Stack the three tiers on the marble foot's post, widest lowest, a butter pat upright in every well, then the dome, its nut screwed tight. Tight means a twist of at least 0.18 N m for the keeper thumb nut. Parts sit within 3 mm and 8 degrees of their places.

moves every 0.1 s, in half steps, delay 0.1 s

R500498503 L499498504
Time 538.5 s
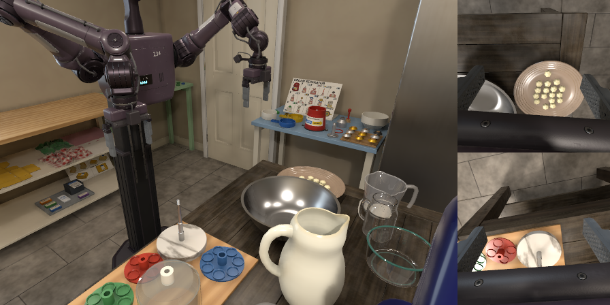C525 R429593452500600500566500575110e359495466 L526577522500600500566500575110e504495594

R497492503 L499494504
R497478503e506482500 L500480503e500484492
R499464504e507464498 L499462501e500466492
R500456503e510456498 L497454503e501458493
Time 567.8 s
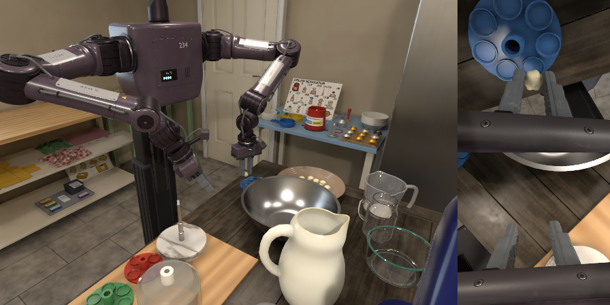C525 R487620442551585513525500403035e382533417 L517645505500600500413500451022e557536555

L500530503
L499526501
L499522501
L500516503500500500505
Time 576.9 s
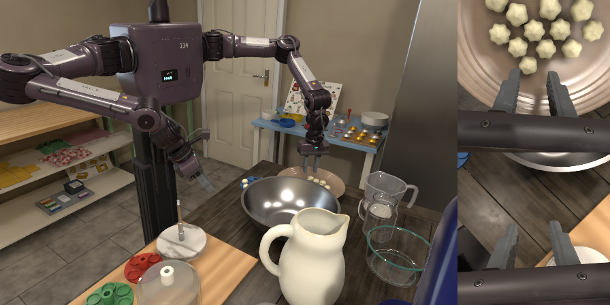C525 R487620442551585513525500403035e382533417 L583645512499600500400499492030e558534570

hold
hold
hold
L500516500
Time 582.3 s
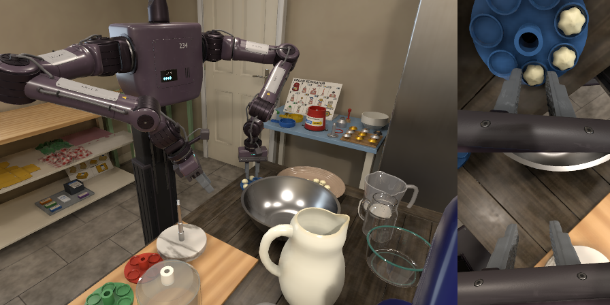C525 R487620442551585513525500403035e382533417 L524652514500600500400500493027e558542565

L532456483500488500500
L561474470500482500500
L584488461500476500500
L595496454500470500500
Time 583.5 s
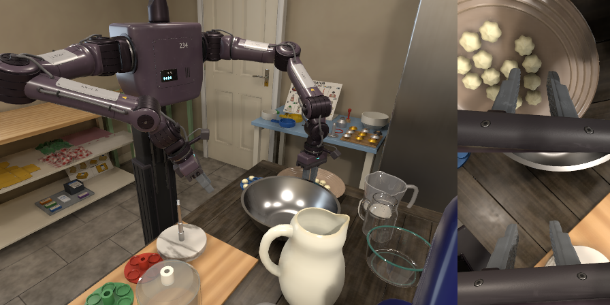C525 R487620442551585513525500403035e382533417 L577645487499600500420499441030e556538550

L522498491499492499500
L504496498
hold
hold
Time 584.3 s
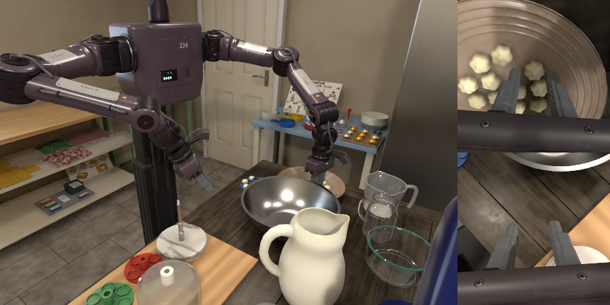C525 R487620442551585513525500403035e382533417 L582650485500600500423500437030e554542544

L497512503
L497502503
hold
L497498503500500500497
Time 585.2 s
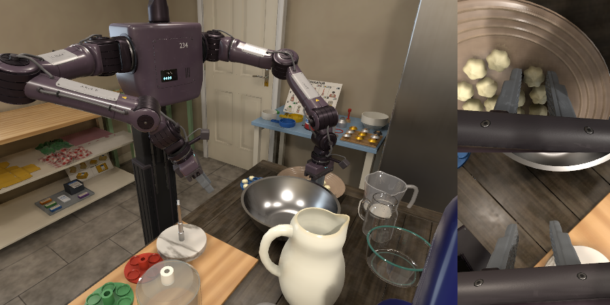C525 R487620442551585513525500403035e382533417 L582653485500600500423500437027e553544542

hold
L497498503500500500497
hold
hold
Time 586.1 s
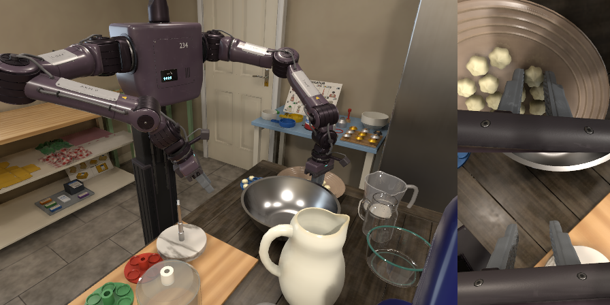C525 R487620442551585513525500403035e382533417 L582649485500600500422500437022e553543543

L445466512500514500500
L420482512500520500500
L404494514500524500500
L399502515500526500500
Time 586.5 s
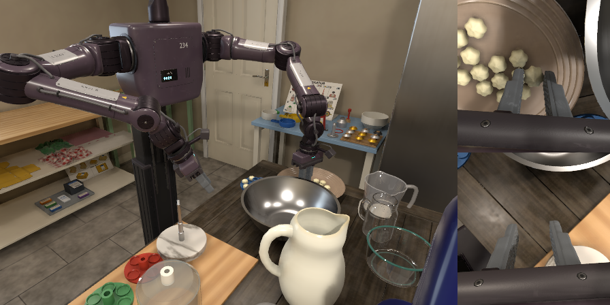C525 R487620442551585513525500403035e382533417 L568643487500600500415500447022e556538550

L397502513500528500500
L399502515500526500500
L400502516500526503500e498496490
L400502516500526503500e497498483
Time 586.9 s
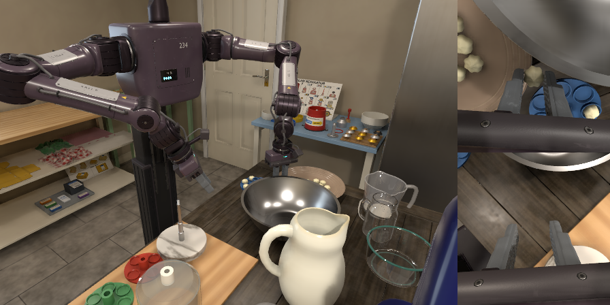C525 R487620442551585513525500403035e382533417 L545644489501600500406501466022e557538553

L406502513500526500500
L424502511500520500500
L449500507500512500500
L476500505500506500500
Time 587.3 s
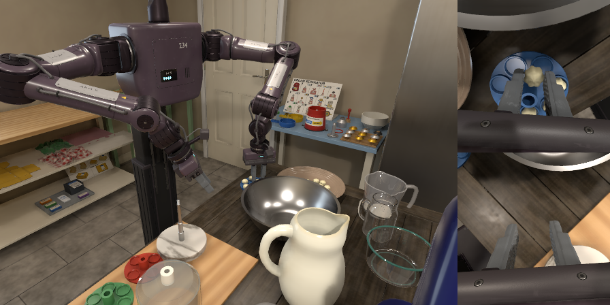C525 R486620442551585513525500403035e382533417 L527644492501600500402500482022e556538550

L493500504
hold
hold
L499498501
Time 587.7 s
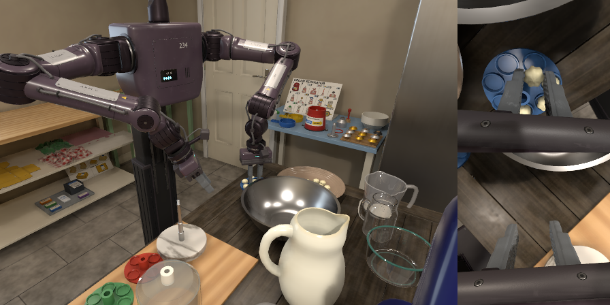C525 R487620442551585513525500403035e382533417 L525644492501600500401501484022e556538549

hold
L499506501
L500520503
L499528504
L500528503
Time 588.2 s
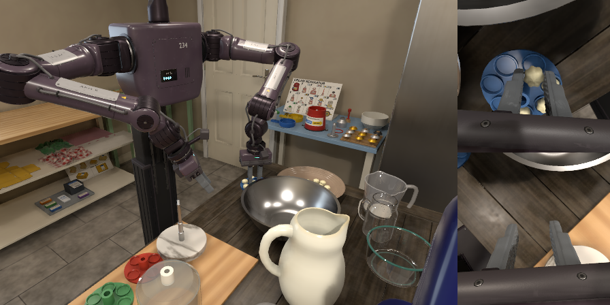C525 R486620442551585513525500403035e382533417 L525647492500600500401500484022e555539548

L500524503
L499518501
L499512501500500500505
hold
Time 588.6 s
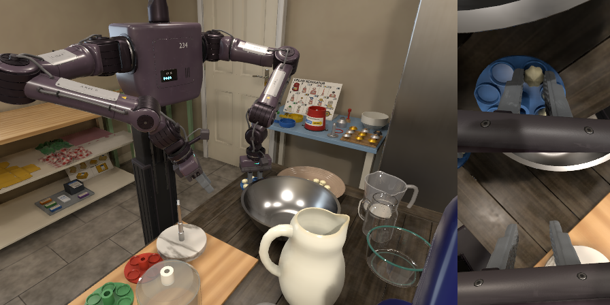C525 R487620442551585513525500403035e382533417 L525652492500600500401500484022e555543547

hold
hold
hold
hold
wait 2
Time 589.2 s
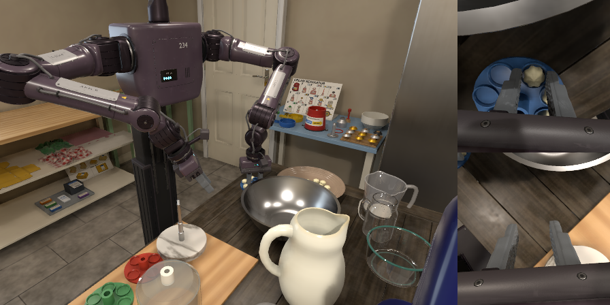C525 R486620442551585513525500403035e382533417 L525653492500600500401500484027e554543547

L500498503
hold
L500500503
L500500503
hold
L500494503
L501474501
L508454500499502501503
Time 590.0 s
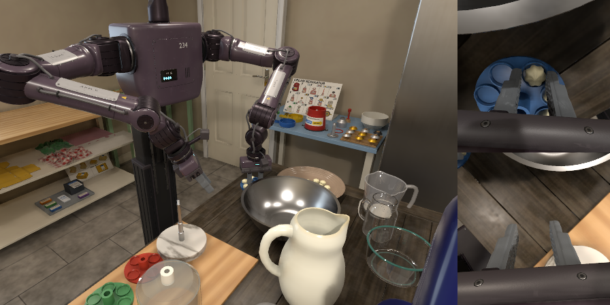C525 R487620442551585513525500403035e382533417 L525652492500600500401500484027e555543547

L535456500499504501500
L566472496500506500500
L590488494500508500500
L603498492500510500500
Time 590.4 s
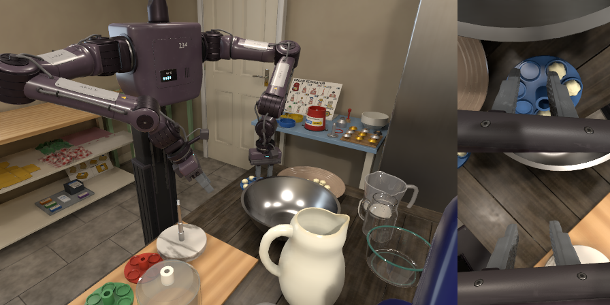C525 R486620442552585513525500403035e382533417 L536644491500600500401500488030e556537551

L606500492500510500500
L606502492500510500500e498488484
L604502491500512500500e495492476
L599500491500512500500
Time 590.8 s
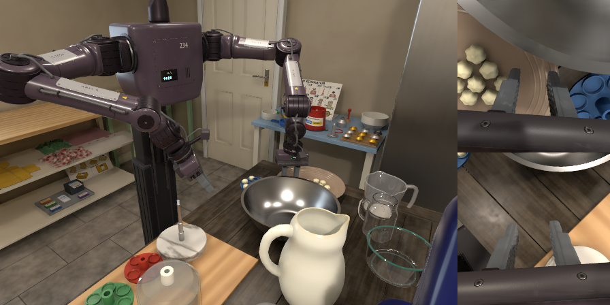C525 R487620442551585513525500403035e382533417 L560645489499600500400499496030e557535552

L579500495499508499500
L554500498499504499500
L527500501
hold
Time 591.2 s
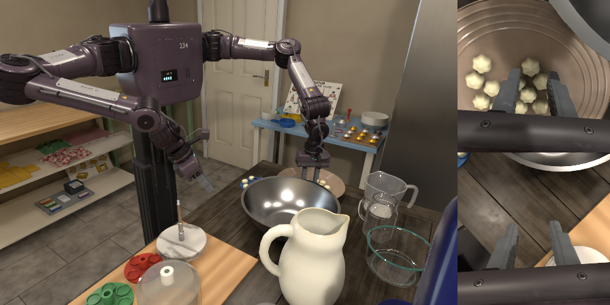C525 R487620442551585513525500403035e382533417 L576645487499600500400499501030e556535548

hold
hold
hold
hold
L499516501
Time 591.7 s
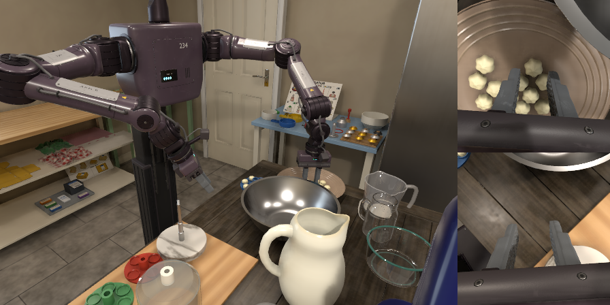C525 R486620442551585513525500403035e382533417 L576645487499600500400499501030e556535548

L499530499501500499500
L499532499
L497524500
L499512504
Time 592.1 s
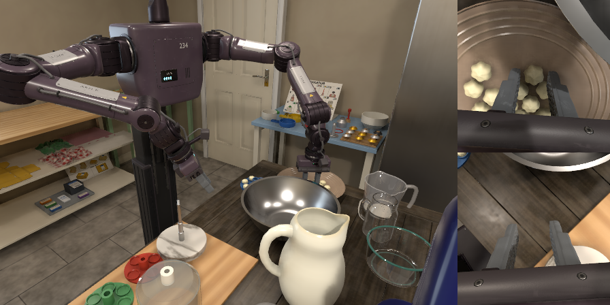C525 R487620442551585513525500403035e382533417 L576651487500600500400500501030e555539545

hold
hold
L499500501500500500497
hold
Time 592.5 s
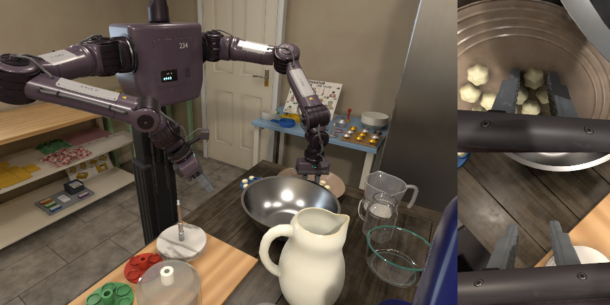C525 R487620442551585513525500403035e382533417 L576652487500600500400500501030e554540545

hold
L499500501500500500496
hold
L497498503499500499497
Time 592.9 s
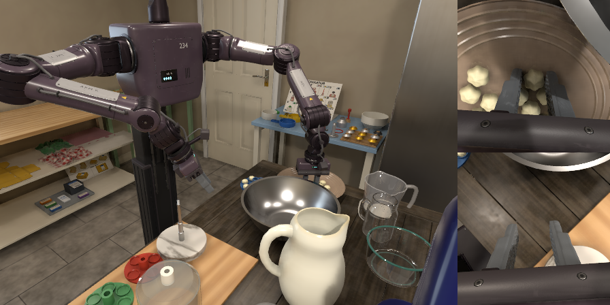C525 R487620442551585513525500403035e382533417 L576653487500600501400500501026e554540544

hold
L500498503500500500497
hold
hold
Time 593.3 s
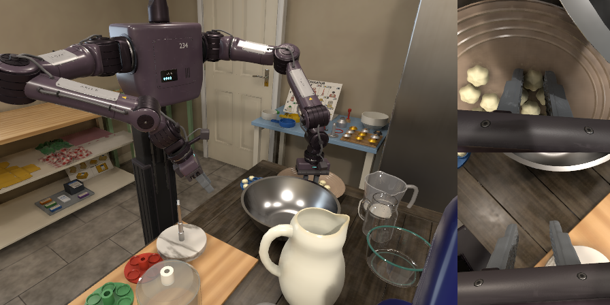C525 R487620442551585513525500403035e382533417 L576653487500600500400500501023e554540545

hold
hold
L497472503
L492450506500498500500
L472452518500490500500
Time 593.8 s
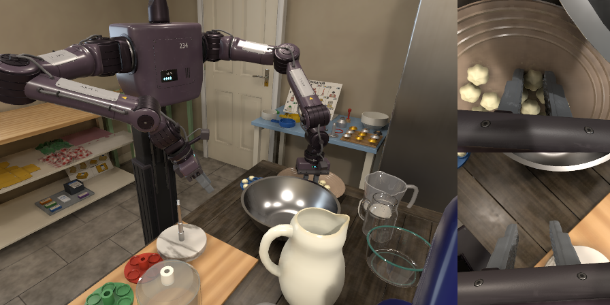C525 R487620442551585513525500403035e382533417 L576652487500600501400500501022e555539546

L446468531500480500500
L426484543500470500500
L411498551499462501500
L406504554499460501500
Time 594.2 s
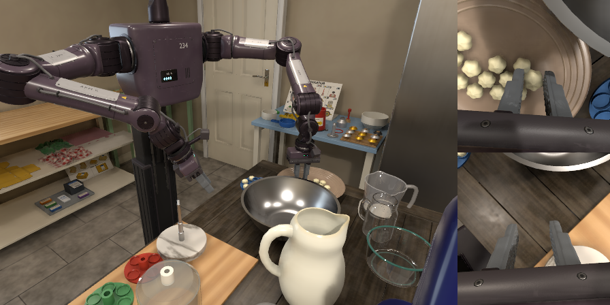C525 R487620442551585513525500403035e382533417 L566643493500600500401500487022e558534556

L406504554500462500500
L407502553501462501500e501506531
L412502550501464501500
L432502538500472500500
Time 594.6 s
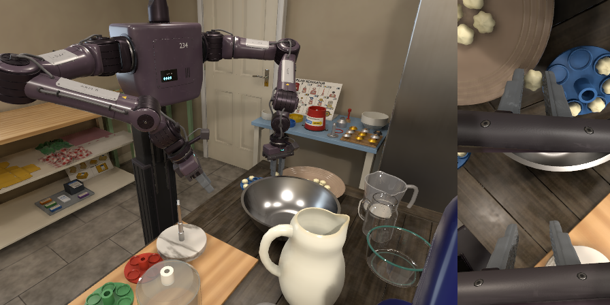C525 R487619442551585513525500403035e382533417 L545644505500600500409500458022e558536567

L454502526500482500500
L476500513500490500500
hold
hold
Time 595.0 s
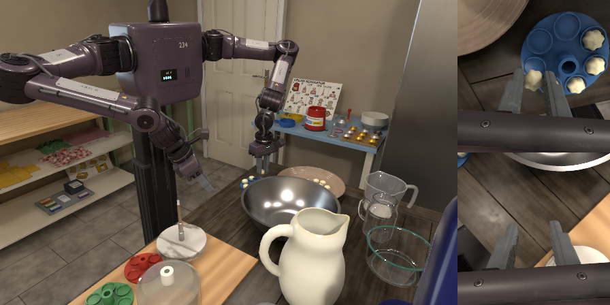C525 R486620442551585513525500403035e382533417 L534644510501600500417500444022e558538570

hold
hold
L497512503
L496526504
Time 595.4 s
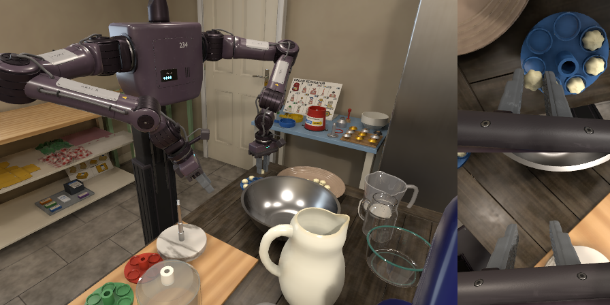C525 R487620442551585513525500403035e382533417 L534644510500600500417500444022e558538570

L497532503
L499528501
L500522503
L500514503500500500505
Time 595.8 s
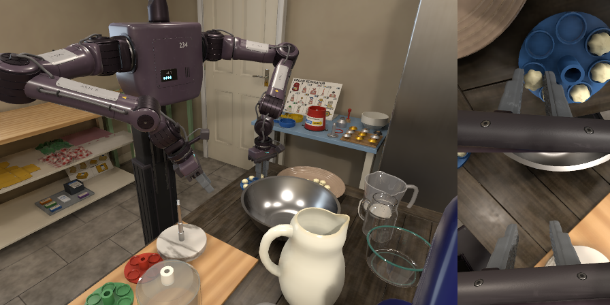C525 R487620442551585513525500403035e382533417 L534651511500600500417500444022e558541569

L499506501
hold
hold
hold
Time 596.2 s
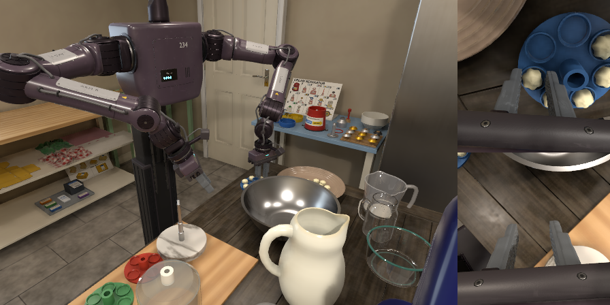C525 R487620442551585513525500403035e382533417 L534653510500600500417500444027e558542568

hold
L500480503
L501460501500498500500
L515456495500486500500
L532464489500470500503
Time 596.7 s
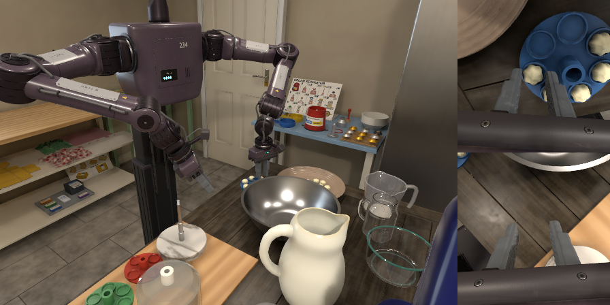C525 R487620442551585513525500403035e382533417 L534650511500600500417500444027e558541569

L552480480500454500500e501490493
L567496472500440500500e501496484
L575504469500432500500
L578504469500432500500
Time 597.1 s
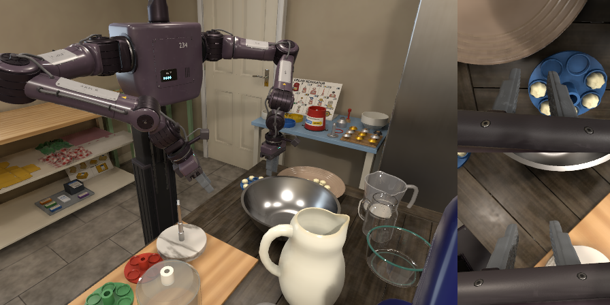C525 R486620442551585513525500403035e382533417 L545644506500600500441500419030e558538569

L571502474500436500500
L560500477500444500500
L543500483499460499500
L527500489499476499500
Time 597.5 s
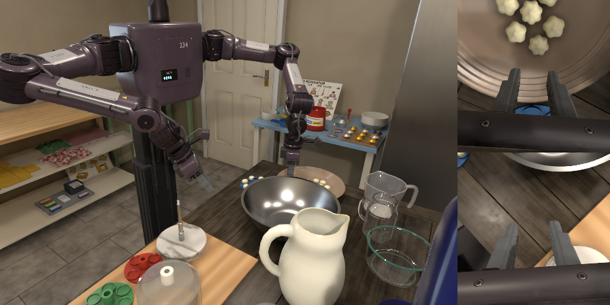C525 R487620442551585513525500403035e382533417 L560645500499600500482500402030e558541565

L511498497500488500500
L501498501
hold
hold
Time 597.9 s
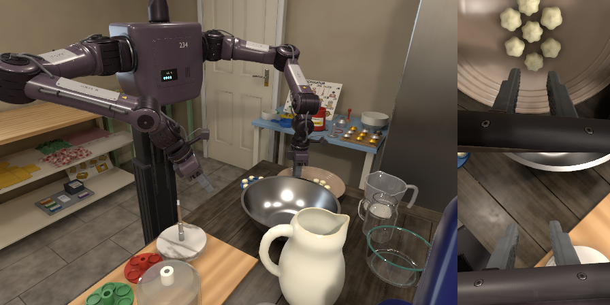C525 R487620442551585513525500403035e382533417 L565645498499600500499500400030e558541563

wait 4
L499514501499492499500
L500528500499484499500
L499532501500488500500
L499526501500494500497
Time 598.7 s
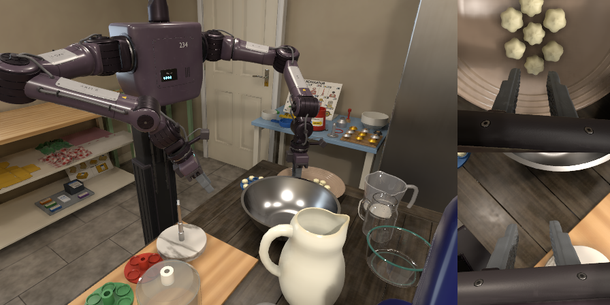C525 R487620442551585513525500403035e382533417 L565649498500600500505500400030e557543563

L500516503500498500496
L499504501
L497500503500500500497
hold
